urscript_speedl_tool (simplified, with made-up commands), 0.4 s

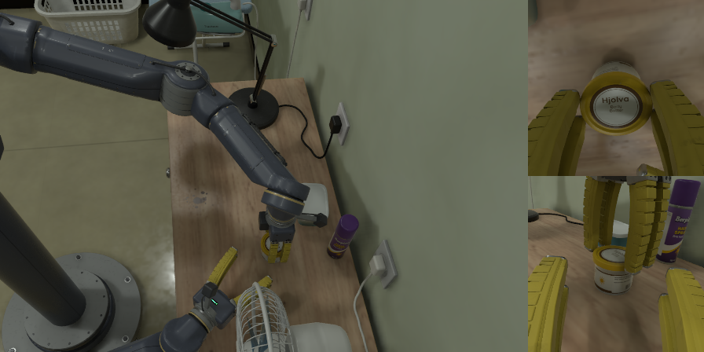R 39 1027 412, 64 3 77, 77 0 -64, 86. L 98 1039 480, 0 100 0, 10 0 -99, 64. Camera 1093, 6 84 55, 100 -7 0

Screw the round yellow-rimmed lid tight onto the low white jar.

right: speedl(in_tool([0.000, 0.000, 0.000, 0.00, 0.00, 0.00]), a=5)
right: rq_move(57)
left: speedl(in_tool([-0.002, 0.001, 0.002, 0.00, 0.01, 1.87]), a=5)
left: rq_move(145)
